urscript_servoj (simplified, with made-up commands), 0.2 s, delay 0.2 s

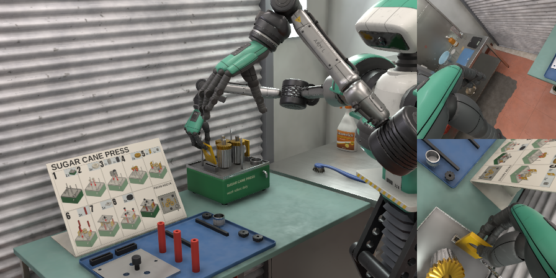R joints 52 67 -33 51 75 -88 -57, 423 -630 216, -33 -25 -91, 78 48 -41, 3, tips 15 36 125, 24 55 125, 5 53 125, -10 43 56, -22 42 50. L joints 89 41 -44 95 62 -109 38, 504 207 526, 0 0 -100, -100 0 0, 96, tips 15 12 123, 21 -106 124, 4 -106 125, -13 -107 122, -28 -104 102. Torso joints 447. Base. Camera 728 1171 739, -17 -95 -26, -98 19 -4
right: servoj([0.8992, 1.1648, -0.5702, 0.8928, 1.3064, -1.5382, -0.9901])
right: rq_move(246)
right: set_thumb([0.015, 0.036, 0.125])
right: set_index([0.024, 0.055, 0.125])
right: set_middle([0.005, 0.053, 0.125])
right: set_ring([-0.010, 0.043, 0.056])
right: set_little([-0.022, 0.042, 0.050])
left: servoj([1.5506, 0.7143, -0.7729, 1.6626, 1.0889, -1.8983, 0.6687])
left: rq_move(0)
left: set_thumb([0.015, 0.012, 0.123])
left: set_index([0.021, -0.106, 0.124])
left: set_middle([0.004, -0.106, 0.125])
left: set_ring([-0.013, -0.107, 0.122])
left: set_little([-0.028, -0.104, 0.102])
set_torso([0.447])
set_base([0.000, 0.000, 0.0000])

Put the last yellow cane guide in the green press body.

right: servoj([0.9590, 1.1110, -0.5866, 0.8006, 1.2803, -1.5682, -1.0562])
right: rq_move(255)
right: set_thumb([0.016, 0.051, 0.120])
right: set_index([0.023, 0.050, 0.123])
right: set_middle([0.006, 0.043, 0.119])
right: set_little([-0.021, 0.042, 0.051])
left: servoj([1.5506, 0.7148, -0.7725, 1.6641, 1.0895, -1.8990, 0.6694])
